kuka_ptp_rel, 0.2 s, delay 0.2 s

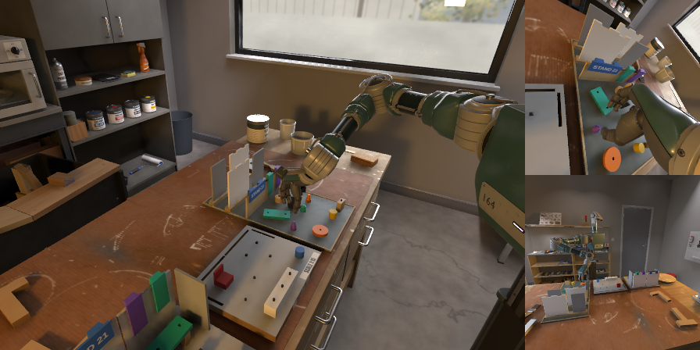R joints 81 73 -108 122 42 -89 126, 429 -354 103, 1 2 -100, 38 -93 -1, 41, tips 15 18 124, 24 74 125, 6 75 125, -10 40 66, -21 39 59. Torso joints 800. Base. Camera 536 458 656, -2 -87 -49, -100 0 2

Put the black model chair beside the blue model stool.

PTP_REL {A1 -0.77, A2 2.79, A3 1.18, A4 -4.45, A5 1.79, A6 1.14, A7 -0.88}
GRIP(41.0)
